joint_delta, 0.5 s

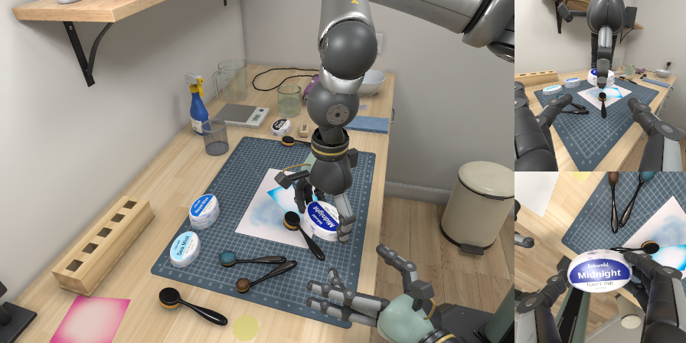R joints 119 49 -120 118 -74 12 -114, 467 -260 921, 0 0 -100, 0 -100 0, 92, tips 0 -56 145, 23 43 147, 0 53 146, -23 42 146. L joints 18 7 -22 90 -68 7 108, 469 -150 902, 0 -100 0, -100 0 0, 84, tips 0 51 145, 23 -103 129, 0 -50 147, -23 -102 129. Torso joints 680. Camera 758 122 1393, -31 -73 -61, -90 43 -7

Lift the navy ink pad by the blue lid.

R498499500495501500496485t500540495i500479497m500470498r500481497 L500500500500500500500501t500500500i500501500m500500500r500500500
